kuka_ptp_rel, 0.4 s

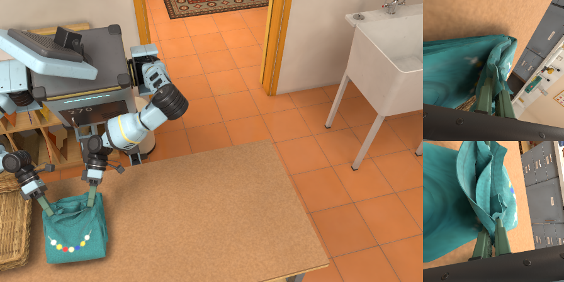R joints 98 62 -77 132 -140 56 -22, 525 -183 913, 69 35 -63, 66 6 75, 6. L joints 139 11 -121 118 -147 60 39, 524 -45 914, 72 -34 -60, 66 6 75, 7. Torso joints 372. Base. Camera 1325 190 2048, -64 17 -75, 25 97 0

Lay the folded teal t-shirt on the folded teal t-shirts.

R: PTP_REL {A1 -2.57, A2 1.76, A3 -1.84, A4 2.92, A5 -7.26, A6 -1.39, A7 3.96}
R: GRIP(4.4)
L: PTP_REL {A1 -2.38, A2 -1.18, A3 -0.74, A4 2.21, A5 -4.97, A6 4.71, A7 3.11}
L: GRIP(7.2)
SET_torso({t1 1.0})
